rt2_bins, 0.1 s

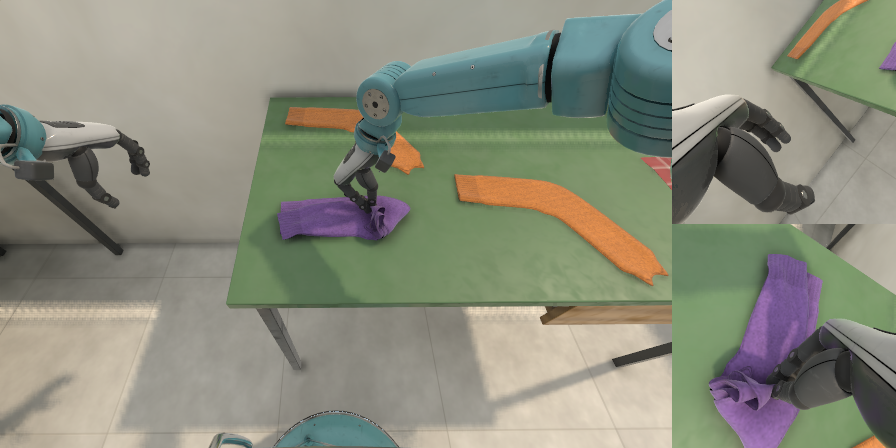R 537 -66 837, -17 -44 -88, 31 83 -47, 0, tips 12 44 124, 22 51 126, 4 54 123. L 502 340 933, 0 0 -100, -97 25 0, 56, tips 15 -11 124, 21 -82 125, 4 -82 125. Base. Head 0 54. Camera 167 0 1287, 58 0 -81, 0 -100 0

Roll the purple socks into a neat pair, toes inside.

0 128 128 128 128 128 128 255 128 128 128 128 128 128 128 128 128 128 128 128 128 128 128 107 128 128 128 128 128 128 128 128 128 128 128 128 128 128
